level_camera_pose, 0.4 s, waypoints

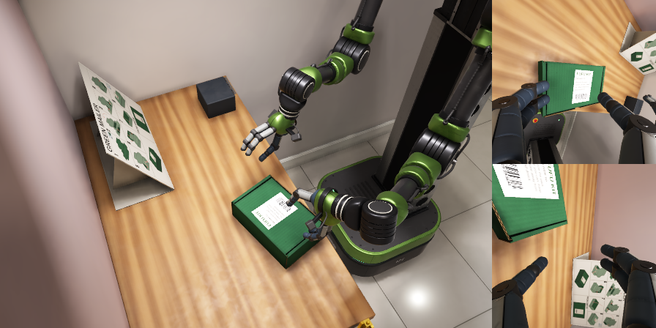R 14 980 812, -65 58 -49, -46 -82 -34, 79, tips 0 -49 145, 12 48 147, -12 47 147. L 126 957 578, -47 85 26, -54 -50 68, 72, tips 0 45 146, 12 -45 147, -12 -44 147. Base. Camera 1158, -1 79 62, 100 1 0
R504745453435558451454418466079t500500500i500500500m500500500 L532739394453585526446450568072t500500500i500500500m500500500 B500500500

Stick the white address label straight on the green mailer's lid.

done
